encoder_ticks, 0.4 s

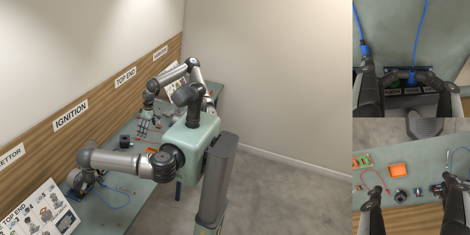R joints 133 45 -124 127 -71 23 77, 429 -226 314, 0 0 -100, 0 100 0, 126, tips 0 -75 145, 23 74 147, 0 74 147, -23 74 147. L joints 86 19 -117 76 -65 -5 62, 587 166 42, 8 13 -99, -7 99 13, 6, tips 0 14 127, 23 -87 141, 0 -9 129, -23 -86 142. Torso joints 807. Base. Camera -355 1058 1362, 36 -77 -54, -89 -46 7
3566,2558,637,3491,1238,2307,2922,126,0,-75,145,23,74,147,0,74,147,-23,74,147,3025,2261,716,2912,1304,1989,2759,6,0,14,127,23,-87,141,0,-9,129,-23,-86,142,807,0,0,2048

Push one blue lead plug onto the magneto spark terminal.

3562,2554,636,3484,1239,2307,2918,126,0,-75,145,23,74,147,0,74,147,-23,74,147,3023,2250,715,2875,1309,2001,2739,0,0,-8,111,23,-89,140,0,25,98,-23,-88,140,806,0,0,2048
